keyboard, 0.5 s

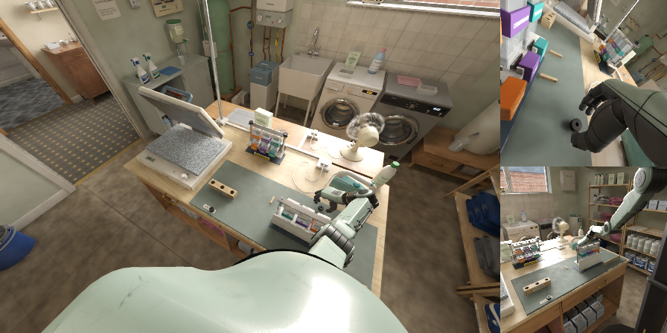R 403 890 446, 0 100 0, -58 0 81, 51, tips 20 21 148, 30 91 150, 8 91 149, -14 48 79. Base. Camera 944, 0 78 63, 100 0 0

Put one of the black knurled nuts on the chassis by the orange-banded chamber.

> f12 e1 x8 thumb 0 5 0 index 0 -5 0 middle 0 -4 0
